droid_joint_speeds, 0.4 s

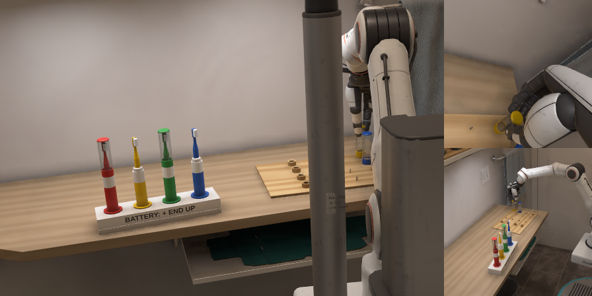R joints 7 29 78 -29 45 17, 797 -109 98, 0 0 -100, 91 -42 0, 20, tips 22 45 176, 34 86 178, 9 86 178, -14 57 87, -30 57 78. Torso joints 407. Camera -913 320 639, 95 -2 -31, -4 -100 -8

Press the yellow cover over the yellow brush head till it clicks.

[-0.04, -0.12, -0.17, 0.00, 0.33, -0.22, 0.96, 0.000, 0.000, 0.000, 0.000, 0.000, 0.000, 0.000, 0.000, 0.000, -0.002, 0.003, -0.011, -0.002, 0.004, -0.011, 0.000]
